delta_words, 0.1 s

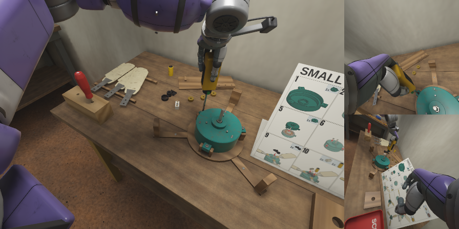R 478 170 55, 0 100 0, -34 0 94, 16, tips 17 25 106, 17 69 108, 6 44 74, -10 40 66. L 115 270 425, 4 100 0, 0 0 -100, 36, tips 15 -20 125, 20 -71 126, 4 -71 125, -12 -66 122. Base. Head 32 47. Camera 491, 0 73 68, 100 0 0

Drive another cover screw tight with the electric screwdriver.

R right 0 open 1t500500500i500500500m500500500r500500500 L down 1 near 1 cw 28 close 15t501474493i500516496m500509497r500503499 B500500500
